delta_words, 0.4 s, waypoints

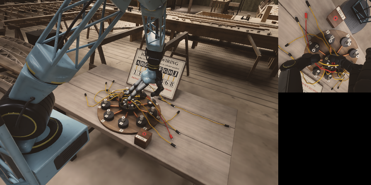R 89 548 770, -4 100 -3, -96 -5 -28, 23, tips 0 -25 158, 30 124 157, 0 22 160, -30 121 160. Base. Camera 1621, 3 56 83, 100 -6 0

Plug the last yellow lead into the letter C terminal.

R right 88 down 15 near 37 cw 25 close 1t500500499i500500500m500500500r500504496 B500500500
